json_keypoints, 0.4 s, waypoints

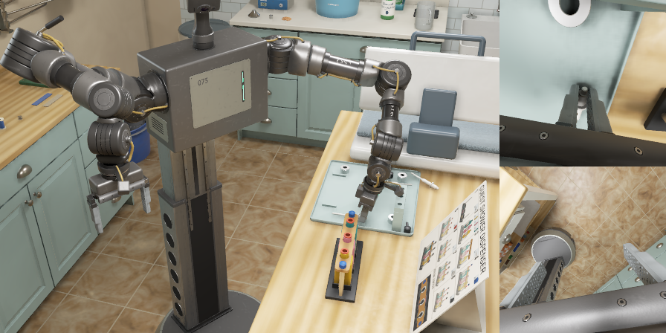R 418 -476 407, 0 0 -100, 0 -100 0, 110. L 423 345 22, -15 -8 -99, 50 -87 0, 13. Base. Camera 1488 -884 1230, -69 50 -53, 60 80 -3
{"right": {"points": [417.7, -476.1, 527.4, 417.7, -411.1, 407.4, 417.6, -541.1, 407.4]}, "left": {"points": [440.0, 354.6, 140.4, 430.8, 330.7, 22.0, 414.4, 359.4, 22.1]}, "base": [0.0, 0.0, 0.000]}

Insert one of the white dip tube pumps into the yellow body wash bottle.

{"left": {"points": [442.1, 350.0, 159.8, 431.7, 333.5, 40.9, 422.3, 351.2, 41.0]}}
